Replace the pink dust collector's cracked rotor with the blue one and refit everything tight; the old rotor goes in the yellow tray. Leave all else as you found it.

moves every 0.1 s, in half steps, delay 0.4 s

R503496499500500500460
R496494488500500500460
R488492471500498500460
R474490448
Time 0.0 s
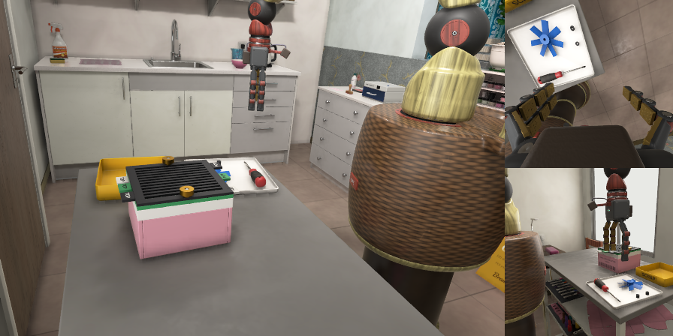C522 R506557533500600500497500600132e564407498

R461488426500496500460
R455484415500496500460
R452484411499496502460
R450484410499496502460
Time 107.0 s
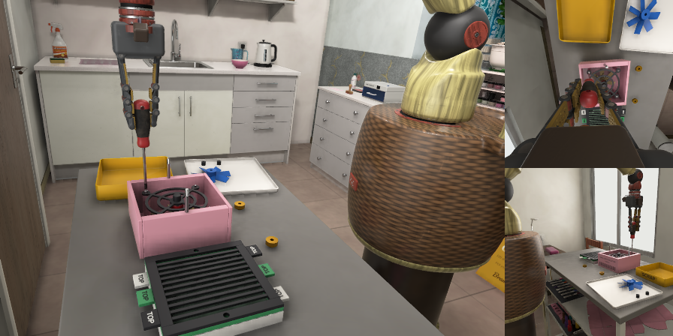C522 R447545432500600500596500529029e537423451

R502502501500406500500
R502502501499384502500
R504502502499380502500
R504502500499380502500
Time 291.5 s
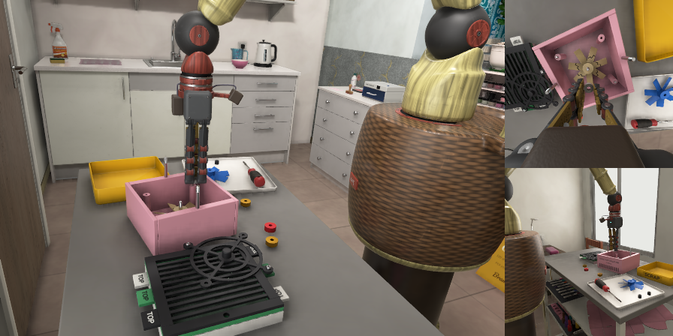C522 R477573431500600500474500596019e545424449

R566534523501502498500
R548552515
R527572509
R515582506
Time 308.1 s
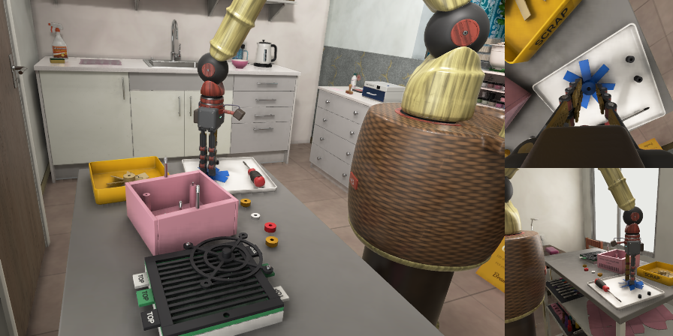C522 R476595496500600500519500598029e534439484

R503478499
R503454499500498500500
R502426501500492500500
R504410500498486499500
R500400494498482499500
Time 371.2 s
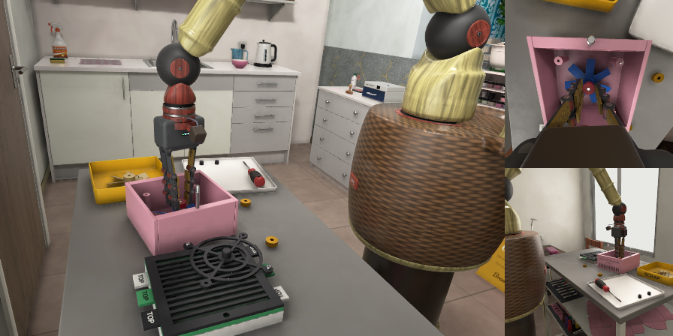C522 R467587427501600501578499563024e532437445

R501498503499536502500
hold
hold
R501498503499524502500
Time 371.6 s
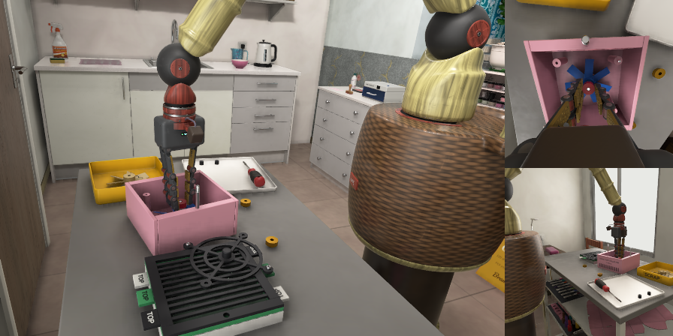C522 R467587427501600500585499552024e532437445

R501498503499544502500
R501498503499532502500
hold
R501498503500506500500
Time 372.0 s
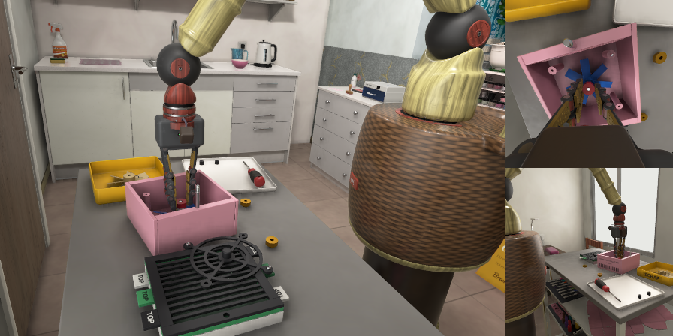C522 R467587427501600500592499538024e532437445

hold
hold
R503498503500502500510
hold
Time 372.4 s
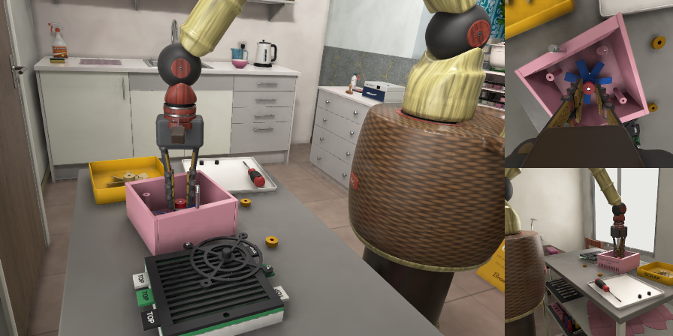C522 R467587427500600500598500520024e533437445

hold
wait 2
R501496503
hold
hold
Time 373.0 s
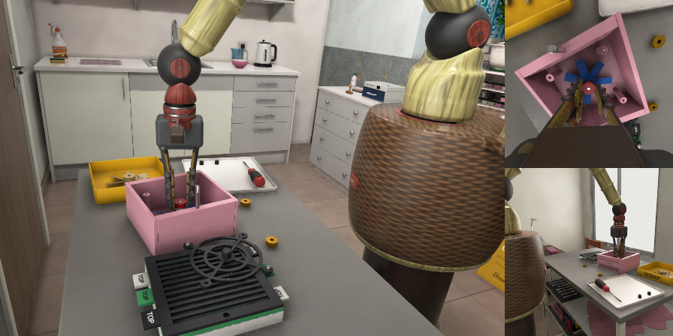C522 R467587427501600500598500518025e533437445

hold
hold
hold
hold
hold
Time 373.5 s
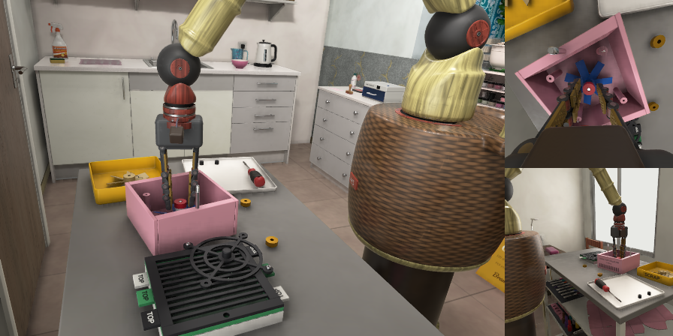C522 R467587428501600500598499518034e532437446

R502478501500496500500
R502456501500488500493
R502430501499464502500
R504416502499438502500
R505416498500430500500
R509430493501434498500
R517452481501438498500
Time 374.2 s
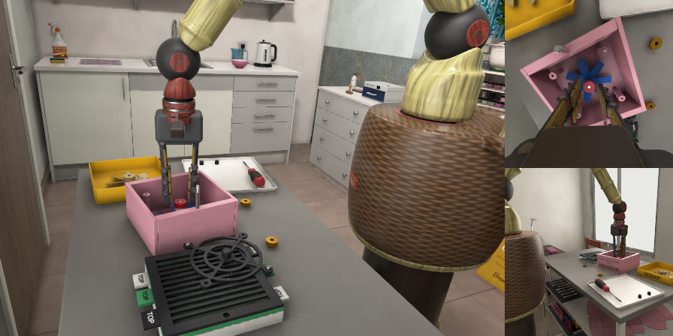C522 R467583427501600500598499522034e534434446

R524468467500438500500
R538482449500432500500
R549490434500426500500
R557496424500420500500
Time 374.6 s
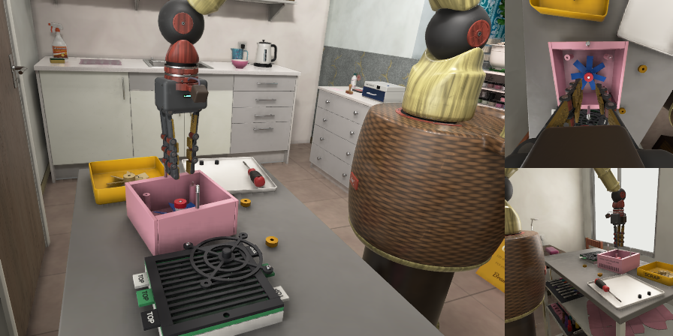C522 R468567427500600500577500564027e541424447

R561498419500416500500
R561498419498416499500
R558496422498418499500
R551502434498424499500
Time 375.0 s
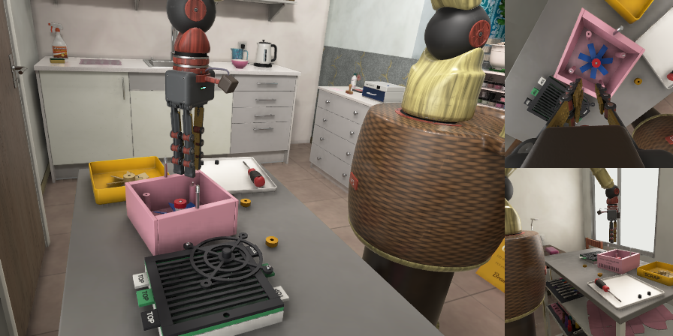C522 R475562416500600500535500594027e547420442

R541508448498432499500
R530522465498438499500
R518538477498440499500
R508558490498436499500
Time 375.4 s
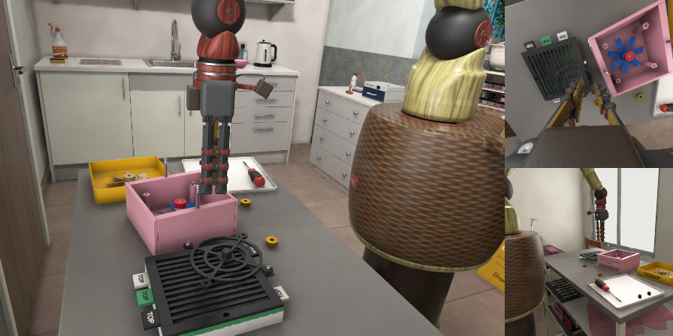C522 R489563398500600500473499596027e554418434

R504570500498434499500
R503564503499444502500
R503544503499458502500
R504520502499478502500
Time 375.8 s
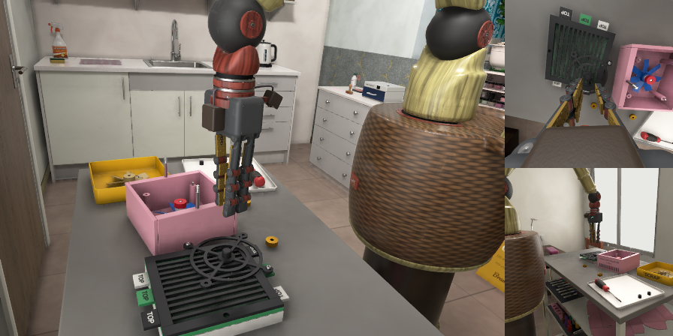C522 R495568389500600500430500572027e555421428

hold
hold
R501494503500500500500
hold
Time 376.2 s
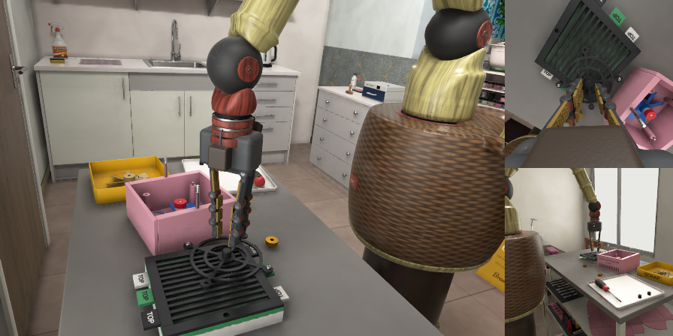C522 R495582388501600500407500537027e550429424

R502500501
R502512501
R501522503
R501526503
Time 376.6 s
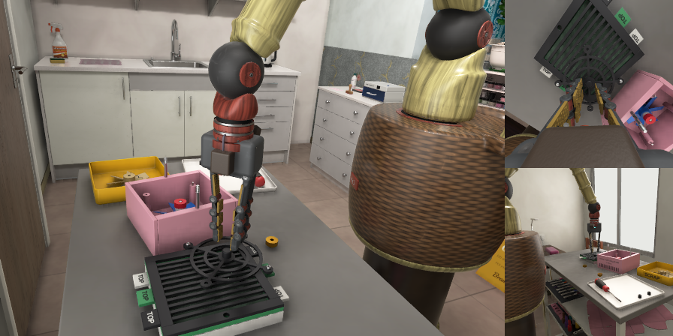C522 R496583388500600500406500535027e549430424

R501526503
R502514501
hold
hold
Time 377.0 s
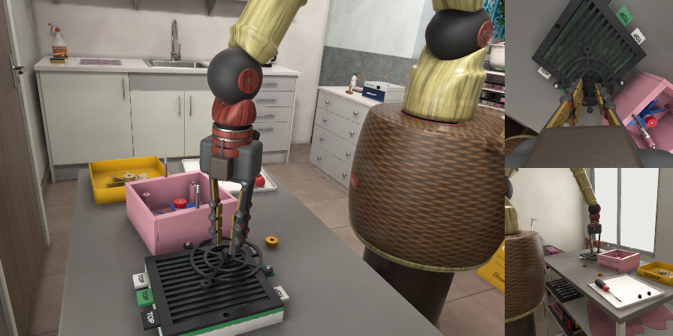C522 R495586388500600500406500535027e548432423

R503496503498500499484
hold
hold
hold
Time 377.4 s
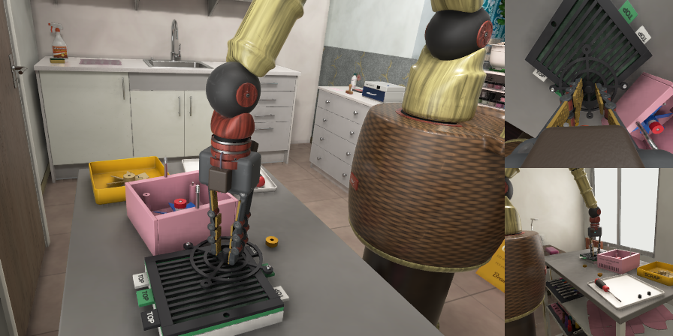C522 R495590388500600500406500535027e547434422

hold
hold
hold
hold
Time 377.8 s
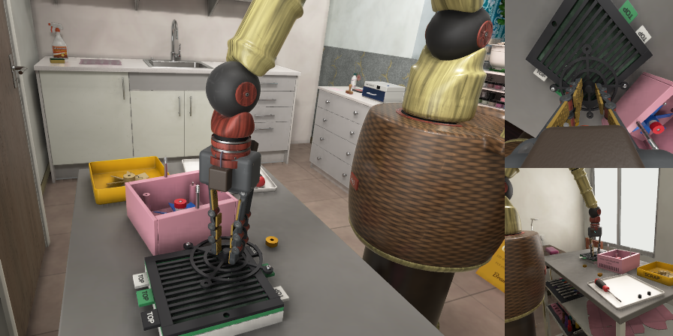C522 R495590388501600499406501535027e546435422

hold
R502496501500500500495
R502496501500500500504
hold
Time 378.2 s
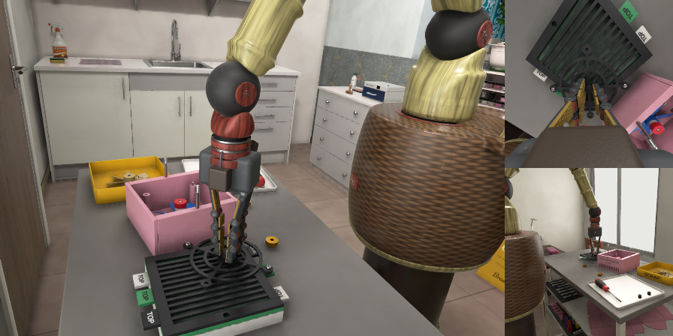C522 R495590388501600500406501535015e546435422

R503496503
hold
hold
hold
hold
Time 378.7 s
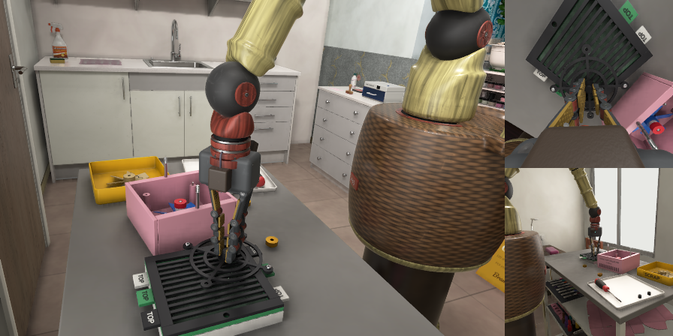C522 R495590388501600500406501535015e546435422

R502482501
R502466501499498502500
R501446503
R503430503500496500500
R502414501501496498500
R501406503501496498500
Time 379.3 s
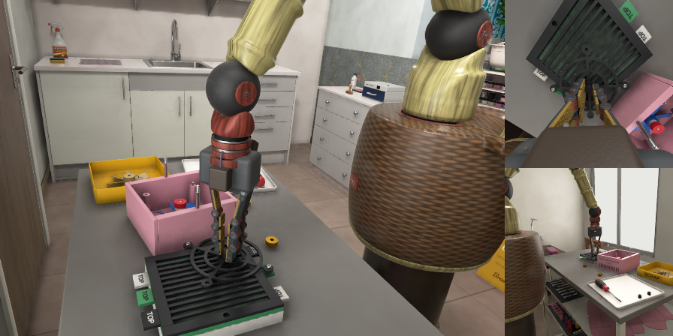C522 R496589388501600500406501535015e547434423

R499416508501496498500
R492434514500496500500
R482456529500496500500
R471472544502496501500
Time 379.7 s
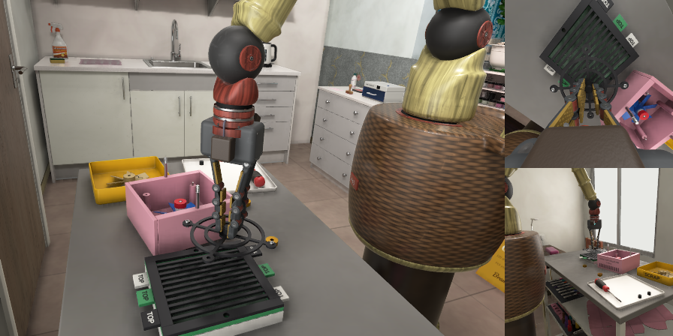C522 R495575388500600499405500532015e552425426

R460486561500496500500
R449494576500494500500
R445498587500494500500
R442496589502496501500
